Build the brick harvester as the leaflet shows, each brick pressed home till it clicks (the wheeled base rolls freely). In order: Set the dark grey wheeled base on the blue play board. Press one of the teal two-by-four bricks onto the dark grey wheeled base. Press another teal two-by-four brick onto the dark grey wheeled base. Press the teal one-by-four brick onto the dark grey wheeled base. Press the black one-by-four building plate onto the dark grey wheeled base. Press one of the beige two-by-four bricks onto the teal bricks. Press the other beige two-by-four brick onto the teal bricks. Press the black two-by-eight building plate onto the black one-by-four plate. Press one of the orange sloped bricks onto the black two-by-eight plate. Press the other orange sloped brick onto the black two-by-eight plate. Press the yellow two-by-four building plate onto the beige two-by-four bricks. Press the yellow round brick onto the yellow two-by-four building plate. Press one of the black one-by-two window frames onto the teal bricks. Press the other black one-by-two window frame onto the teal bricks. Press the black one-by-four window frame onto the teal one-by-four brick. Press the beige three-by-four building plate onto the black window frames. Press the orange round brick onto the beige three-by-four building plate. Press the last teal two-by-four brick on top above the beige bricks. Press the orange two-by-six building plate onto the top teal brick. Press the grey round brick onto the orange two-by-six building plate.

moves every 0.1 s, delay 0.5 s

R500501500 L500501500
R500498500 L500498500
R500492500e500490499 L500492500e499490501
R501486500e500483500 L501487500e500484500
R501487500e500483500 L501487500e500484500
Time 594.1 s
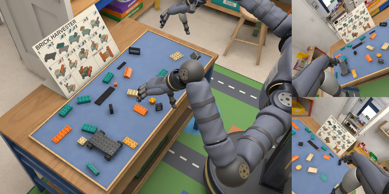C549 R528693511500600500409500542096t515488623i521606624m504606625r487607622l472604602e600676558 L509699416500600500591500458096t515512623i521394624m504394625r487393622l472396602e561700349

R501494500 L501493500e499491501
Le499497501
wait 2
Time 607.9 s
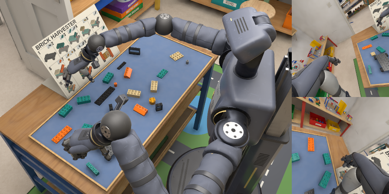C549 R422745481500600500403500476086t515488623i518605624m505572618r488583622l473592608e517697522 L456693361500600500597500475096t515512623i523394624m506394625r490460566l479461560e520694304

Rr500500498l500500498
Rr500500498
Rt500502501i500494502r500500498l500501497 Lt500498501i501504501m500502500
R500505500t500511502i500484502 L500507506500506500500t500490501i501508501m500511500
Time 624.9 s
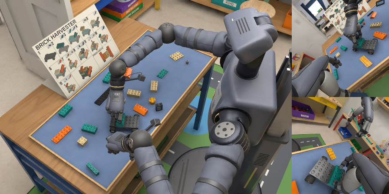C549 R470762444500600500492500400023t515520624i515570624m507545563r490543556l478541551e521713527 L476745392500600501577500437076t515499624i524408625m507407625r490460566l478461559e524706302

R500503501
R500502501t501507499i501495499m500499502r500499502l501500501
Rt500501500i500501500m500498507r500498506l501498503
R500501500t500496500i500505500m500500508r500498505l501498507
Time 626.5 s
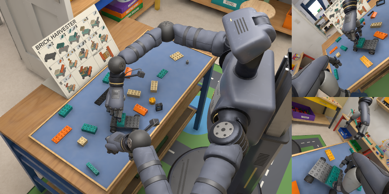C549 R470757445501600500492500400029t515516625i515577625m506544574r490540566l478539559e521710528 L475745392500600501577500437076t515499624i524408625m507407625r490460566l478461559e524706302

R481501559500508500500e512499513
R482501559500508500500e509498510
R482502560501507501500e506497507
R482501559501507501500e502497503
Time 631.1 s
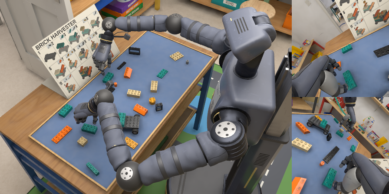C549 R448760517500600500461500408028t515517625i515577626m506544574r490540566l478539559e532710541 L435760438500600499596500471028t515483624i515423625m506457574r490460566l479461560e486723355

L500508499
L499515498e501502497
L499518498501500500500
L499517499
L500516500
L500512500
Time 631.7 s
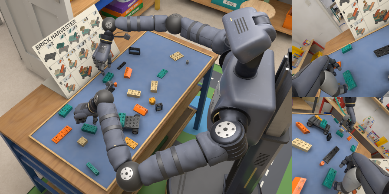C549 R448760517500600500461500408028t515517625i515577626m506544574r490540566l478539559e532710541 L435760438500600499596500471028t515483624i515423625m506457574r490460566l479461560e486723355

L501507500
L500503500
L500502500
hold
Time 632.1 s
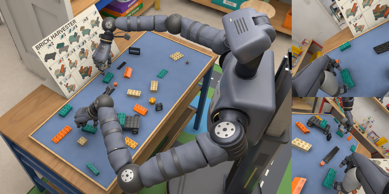C549 R447760517500600500461500408028t515517625i515577626m506544574r490540566l478539559e532710541 L434767438500600500596500471028t515483624i515423625m506457574r490460566l479461560e487726354

Lt500496500i500504500
Lt500495500
Lt500495500i500505500
Lt500495500i500505500
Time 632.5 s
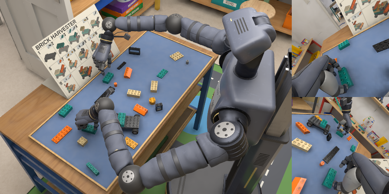C549 R448760517500600500461500408028t515517625i515577626m506544574r490540566l478539559e532710541 L434770438500600500596500471028t515483624i515423625m506457574r490460566l479461560e487727354

hold
Lt500495500i500505500
Lt500494500i500501500
hold
Lt500495499i500506499l500500499
Lt501492498i501510498m500500498r500500497l500500498
Lt501491498m500500497l500500497
Lt501491498i501510498m500500497r500500497
Lt501490498i501511498m500500497r500500497l501500498
Lt501489498m500500497r500500497l501499498
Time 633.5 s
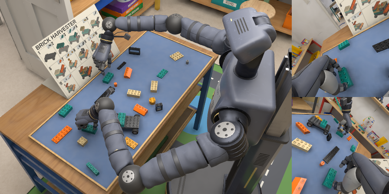C549 R448760517500600500461500408028t515517625i515577626m506544574r490540566l478539559e532710541 L435770438500600500596500471023t515479625i515424626m506457574r490460566l479461560e487727354

hold
L500501499i501511498m500500497r500500497l500500498
L500493499
L501482500500501500500t500492498i501509498m500500497r500499497l500500498
L509471502500508500500t500494499i501508499m500500497l500499498
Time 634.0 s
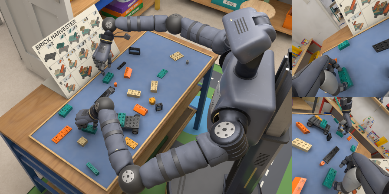C549 R448760517500600500461500408028t515517625i515577626m506544574r490540566l478539559e532710541 L435770438500600500596500471021t515477624i515426625m506457571r490460563l479461557e487727355

L520467503500517500500m500499498
L533474504500528500500t500493499m500499498r499499499l500499499e502484479
L543485506500537500500t500492499i500508499l500499499
L547491507500541500500t500491498i500509498r500499499
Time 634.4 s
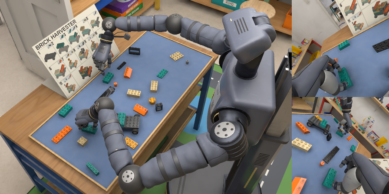C549 R448760517500600500461500408028t515517625i515577626m506544574r490540566l478539559e532710541 L435769438500600500596500471020t516477624i515427625m506457567r490460560l479460554e487727354

L548493507500543500500t500490498i501510498r500499499
L549493507500543499500l500500499
L548494507500541499500m500499499r500499499
L543496507500538499500
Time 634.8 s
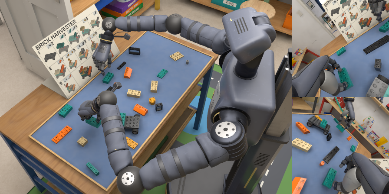C549 R448760517500600500461500408028t515517625i515577626m506544574r490540566l478539559e532710541 L443756439500600500585500448021t516477625i516428625m506456564r490459558l478459552e487721349

L537500506500532499500
L522508504500519499500
L507515501500507499500t500491498i501508498
L500512500t500492499i501507499
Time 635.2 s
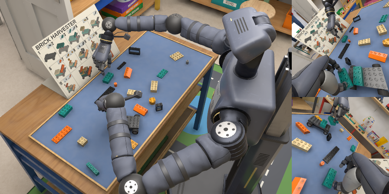C549 R448760517500600500461500408028t515517625i515577626m506544574r490540566l478539559e532710541 L464752442499600500537500407021t515477625i515428625m506456563r490458556l478458551e489719343

Lt500496499i500504499m500501502r500500501l501500501
Lm500501503r500501502l501501502
Lm500501503r500501503
L500501500500500499500m500501503l500501502
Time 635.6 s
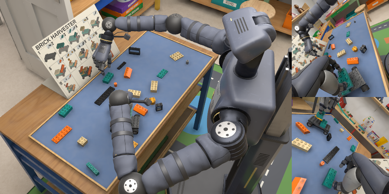C549 R448760517500600500461500408028t515517625i515577626m506544574r490540566l478539559e532710541 L479751445499600500493500400021t515477625i515428625m506455562r490457556l478458551e489721344

L498501500499500495500
L496502500499500491500
L497502500499499493500t500495499
hold
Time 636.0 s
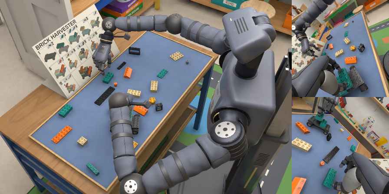C549 R448760517500600500461500408028t515517625i515577626m506544574r490540566l478539559e532710541 L479754445500600500492500400021t515478624i515428625m506455564r490458557l478459552e489722344

L500502499i501505499
Lt500494499m500499499
L500502500
L500502500
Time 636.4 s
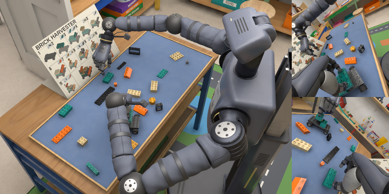C549 R448760517500600500461500408028t515517625i515577626m506544574r490540566l478539559e532710541 L479754444507600499492500400021t515478624i515428625m506456567r490458559l478460554e489722346

L500504500r500500499l501500499
L500505500
L500507500m500500499
L500509500
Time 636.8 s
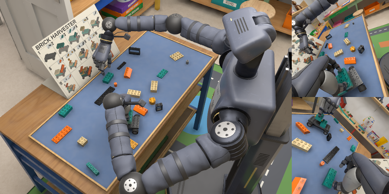C549 R448760517500600500461500408028t515517625i515577626m506544574r490540566l478539559e532710541 L479755444510600498492499400021t515478624i515427625m506456567r490458559l478460554e489723346

L499510500
L499509500
L499506501e499497500
L499503501
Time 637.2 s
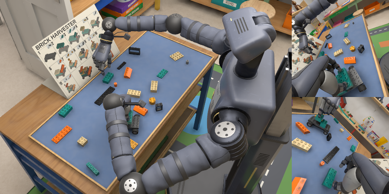C549 R448760517500600500461500408028t515517625i515577626m506544574r490540566l478539559e532710541 L478756444510600498492499400021t515477624i515427625m506455566r490458558l479460553e489723346

L499502500
L500503499
L500503499
L500502499
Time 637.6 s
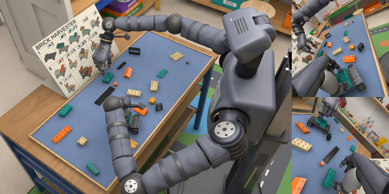C549 R448760517500600500461500408028t515517625i515577626m506544574r490540566l478539559e532710541 L478760444510600498492499400021t515477624i515427625m506455565r490458558l479460553e489725346

L500503498
Lt500493499i501508499l500499500
L500503500t500492499i501509499m500500499r499499499l500499499
L500504501t500491498i501510498m500500498r499499498
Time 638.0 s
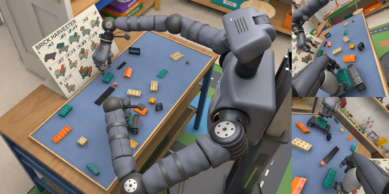C549 R448760517500600500461500408028t515517625i515577626m506544574r490540566l478539559e532710541 L478760445510600498492499400021t515477624i515427625m506455565r490458558l479460553e489724346

L500507501i501510498
L501510500l500500499
L501512500t501489498
L500515499
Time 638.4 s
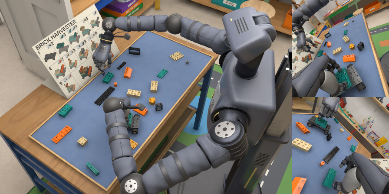C549 R448760517500600500461500408028t515517625i515577626m506544574r490540566l478539559e532710541 L478761444509600498492499400021t515477624i515427625m506455565r490458558l479459553e489724345

L500517499
L500518499
L500521499
L500523499
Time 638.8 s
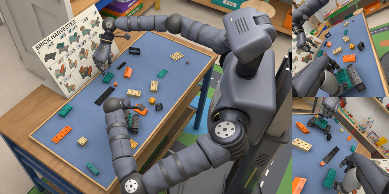C549 R448760517500600500461500408028t515517625i515577626m506544574r490540566l478539559e532710541 L478761445509600499492500400021t515478624i515428625m506455563r489457557l478459552e490725346

hold
hold
L500518498
L501513498
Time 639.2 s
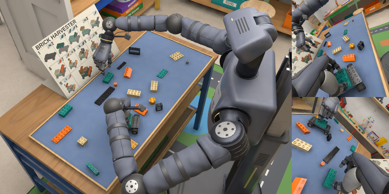C549 R448760517500600500461500408028t515517625i515577626m506544574r490540566l478539559e532710541 L478762445509600499492500400021t515479624i515428625m506455563r489458556l478459551e490725346

L500508498
L500504499
L500503499
hold
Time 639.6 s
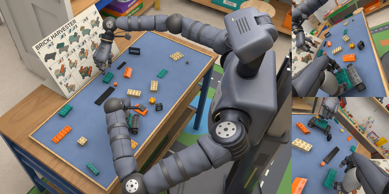C549 R448760517500600500461500408028t515517625i515577626m506544574r490540566l478539559e532710541 L478762445508600499492499400022t515479624i515429624m506455563r489458556l478459551e490725346

hold
hold
hold
R502509501 L500503500
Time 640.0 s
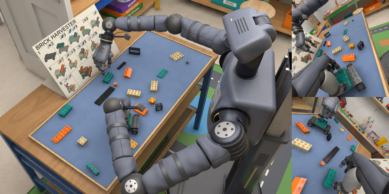C549 R448760517500600500461500408028t515517625i515577626m506544574r490540566l478539559e532710541 L478762445509600498492499400021t515478624i515428625m506455563r489458556l478459551e490725346

R503516502 L500502500t500493499i501506499m500500502r500500502l500500501
R503519503 Lt500500499i500501500m500500506r501503503l501501503
R502518502 L500501500t500505500i500497500m500499508r501503507l500501505
R501516500 Lt500505500i500496500m500500506r500501507l500501504
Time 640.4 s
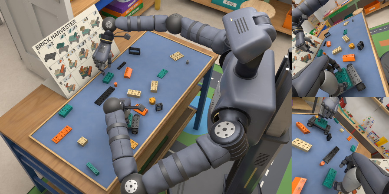C549 R448760517500600500461500408028t515517625i515577626m506544574r490540566l478539559e532710541 L478762444509600498492499400021t515478624i515428625m506455563r489458556l478459551e490725346

R500514499 L500500500t500506501i500495501m500501505r500500506
R499508500 L500498500t500503501m500501504l500500502
R500504500 L500495500t500501500i500499500
R501502500 L501487500t500499500i500501500m500500501
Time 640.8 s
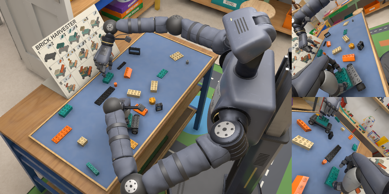C549 R449765518500600500461500408028t515517625i515577626m506544574r490540566l478539559e533713542 L478762444510600498492499400021t515478624i515428625m506456566r490458558l478459552e490725346

L500480500l501501502
L500485500l501501502
hold
hold
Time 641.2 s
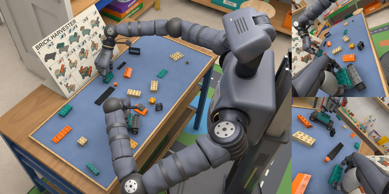C549 R449770518500600500461500408028t515517625i515577626m506544574r490540566l478539559e533715541 L478761444510600498492499400029t515484625i515423626m506456573r490460565l478460557e490725346

hold
hold
hold
L500502501
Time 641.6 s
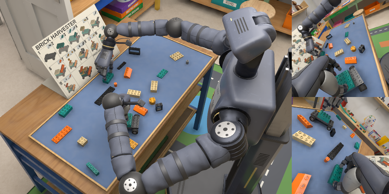C549 R449770518500600500461500408029t515517625i515577626m506544574r490540566l478539559e533715541 L478754444509600498492499400028t515483625i515423626m506456574r490460566l479461559e489722346

hold
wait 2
Rt500505500 L494501491500497501500t500508500i500492500
L488501480499492501500t500516500i500484500
Rt500501500 L481502468499486502500t500518500i500483500
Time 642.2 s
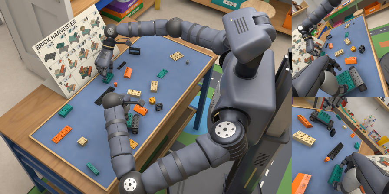C549 R449770518500600500461500408029t515517625i515577626m506544574r490540566l478539559e533715541 L478755445510600498492499400028t515483625i515423626m506456574r490460566l479461559e488722346

Rt501504499i501494499m500500499r500500499 L475502459499482502500e516490463
Rt501507499i501491499m500500497r500500497l500500498 L471502453499479502500
Rl501500497 L469503450499478503500
Rt501508499i501492499m500500497r500500497 L469503449499478503500
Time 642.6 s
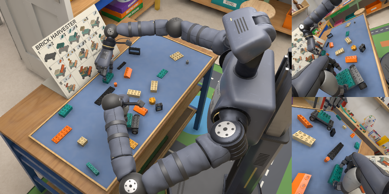C549 R449770518500600500461500408027t515518625i515578626m506544574r490540566l478539559e533715541 L476755442509600498496499400033t515486625i515419626m506456574r490460566l479461559e489722345

Rt501509499i501491499m500500497r500500497l501501498 L469503449499478503500
Rt501509498i501490498m500500497r500500497l500500498 L468502450499477503500
Rm500500497r500500497l500500498 L469504450499477502500
Rm500500497r500500497l500500498 L472508455500480502500
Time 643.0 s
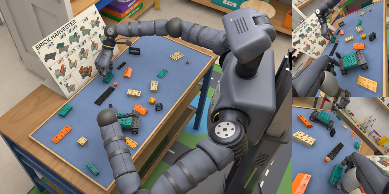C549 R449770518500600500461500408022t515521624i515574625m506544572r490540564l478539558e533715541 L464755423506600499525498403056t515502625i515405626m506456574r490460566l479461559e496719330

Rm500500497l500501498 L477512463500484502500
Rm500500497r500501497l500501498 L487517478500491501500e507498494
L496519494500497501500e502498498
Rm500501498l500501498 L499512500
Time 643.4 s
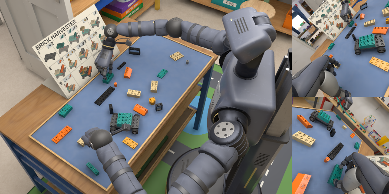C549 R449770518500600500461500408020t515523624i515573625m506544569r490540561l479540555e533715541 L450756401502600500556498417056t515502625i515405626m506456574r490460566l479461559e506716316

Rr499501499 L500504501
hold
hold
Rm500500499r500502499
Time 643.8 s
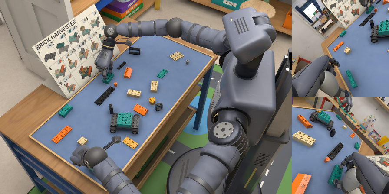C549 R449770518500600500461500408021t515523624i515573625m506544565r490541558l479540553e533715541 L442762387501600500572500430056t515502625i515405626m506456574r490460566l479461559e513714311

R500500501
R500492501
R500481498t501507499i501492499
R503475482500498500500t500504500i500496500m500500501r500499501e502485505
R506476465500496500500t500503500i500497500m500500502r500499502l500500502e501486504
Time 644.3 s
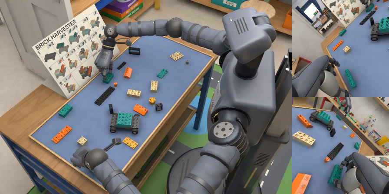C549 R449770518500600500461500408021t515523624i515573625m506545563r490542556l478541551e533715541 L442763387500600500572500430056t515502625i515405626m506456574r490460566l479461559e513714311

R508483451500494500500m500499503r500499503e499491500
R509489444500493500500m500499503l501499503e496495496
R510491441500492500500r500499502e492496492
R510492441500492500500e488496488
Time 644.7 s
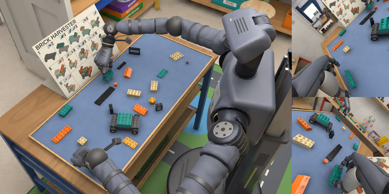C549 R449764517500600500461500408021t515523624i515573625m506545563r490543556l478541551e533714542 L442763388500600500572500430056t515502625i515405626m506456574r490460566l479461559e513714311

R510492441499493500500e485495485
R510492441499493500500e485495483
R510492442500493500500e482493479
R510492442500493500500
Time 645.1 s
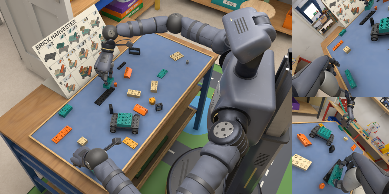C549 R453757495500600501470500405021t515523624i515573625m506544566r490542559l478541553e532710542 L442763387500600500572500430056t515502625i515405626m506456574r490460566l479461559e513714311

R510494446499493500500
R508497454499494500500
R505507473500496500500
R502515491
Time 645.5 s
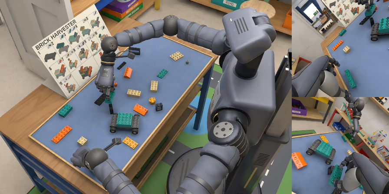C549 R457753468500600500481500402021t515523624i515573625m506544566r490541560l479540554e526708535 L442763387500600500572500430056t515502625i515405626m506456574r490460566l479461559e513714311

R500512500
hold
hold
hold
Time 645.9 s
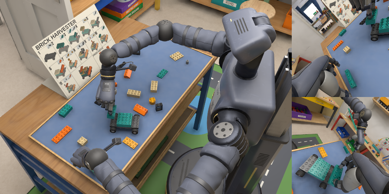C549 R461751446500600500491500400021t515523624i515573625m506544566r490541560l479540554e519707524 L442763387500600500572500430056t515502625i515405626m506456574r490460566l479461559e513714311

R500501500499500495500
R500502501499499491500
R500502500500499494500
R500502499500500498500
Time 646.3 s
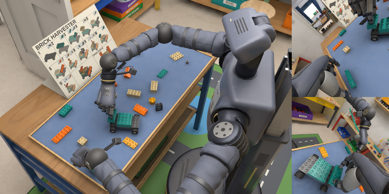C549 R461755446500600500491500400021t515523624i515573625m506544566r490541560l479540554e518709523 L442763388500600500572500430056t515502625i515405626m506456574r490460566l479461559e513714311

hold
R501502501
hold
R500503500
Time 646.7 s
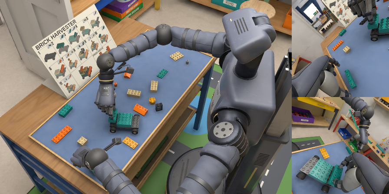C549 R461755446508600499492500400021t515523624i515573625m506544566r490541560l479540554e517710521 L442763387500600500572500430056t515502625i515405626m506456574r490460566l479461559e513714311

R500504500
R500505500e500498500
R500507500e500498500
R501509500
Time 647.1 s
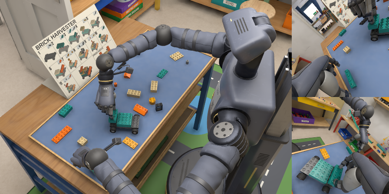C549 R462755446509600499492500400021t515523624i515573625m506544566r490541560l479540554e517710520 L442763387500600500572500430056t515502625i515405626m506456574r490460566l479461559e513714311

R501509500
R501508500
R501506501
R502504501
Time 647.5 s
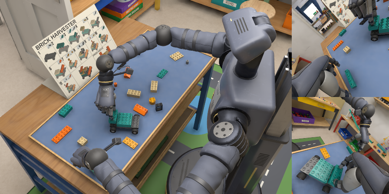C549 R462757446509600499492500400021t515523624i515573625m506544566r490541560l479540554e517710520 L442763387500600500572500430056t515502625i515405626m506456574r490460566l479461559e513714311

hold
R501502500
R500502499
R500502498
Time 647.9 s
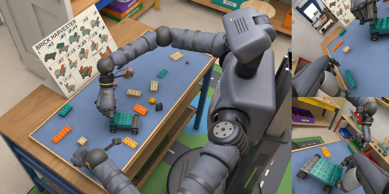C549 R462760445509600499492500400021t515523624i515573625m506544566r490541560l479540554e517712520 L442763387500600500572500430056t515502625i515405626m506456574r490460566l479461559e513714311

R500502498
R500503499t500505499i500496499m500500501
Ri501496499m501500500r500500499
R500504501t501507498i501495499m500501499l500501499
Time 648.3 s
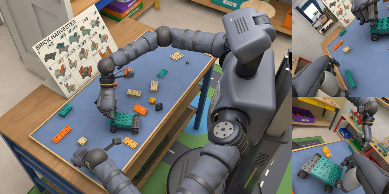C549 R462761446508600499492500400021t515523624i515573625m506544566r490541560l479540554e518712520 L442763387500600500572500430056t515502625i515405626m506456574r490460566l479461559e513714311

R500506501t501508498i501494499m500501498r500501498l500501498
R500509501t501509498i501492499m500500497r500501498
R500512500t501510499m500500497r500501498l500501498
R500514500r499501498
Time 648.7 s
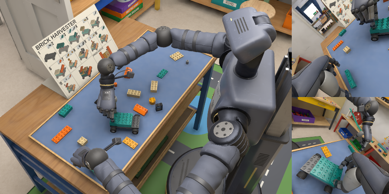C549 R462761445508600500492500400021t515521625i515572625m506544567r490541560l479540554e517712520 L442763387500600500572500430056t515502625i515405626m506456574r490460566l479461559e513714311

R501517501
R501519501
R500521501 L499502500
R500523501
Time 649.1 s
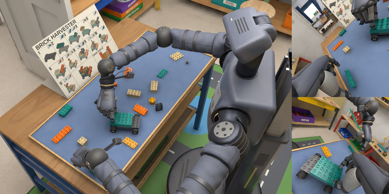C549 R462761445508600499492500400022t515521624i516572625m506544564r490542558l478541552e517713520 L443763387500600500572500430056t515502625i515405626m506456574r490460566l479461559e513714311

hold
hold
R501518502
R501513502
